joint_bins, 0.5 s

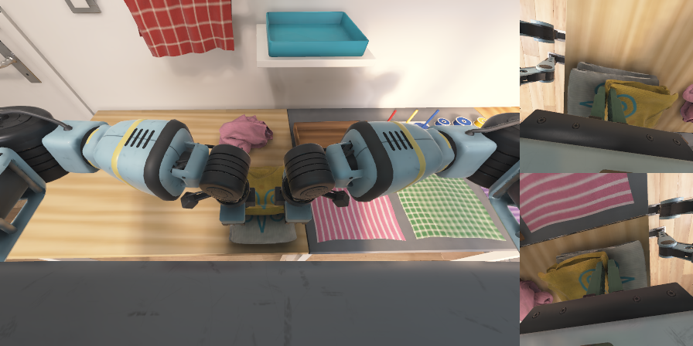R joints 105 28 -97 126 70 -86 9, 370 -75 85, 13 1 -99, -99 0 -13, 7. L joints 106 24 -98 124 71 -87 12, 367 55 86, 13 1 -99, 99 1 13, 7. Torso joints 437. Base. Head 0 55. Camera 169 0 537, 57 0 -82, 0 -100 0

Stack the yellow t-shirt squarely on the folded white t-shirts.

125 120 114 164 83 108 173 18 127 119 115 162 89 110 172 16 128 128 128 128 128 128
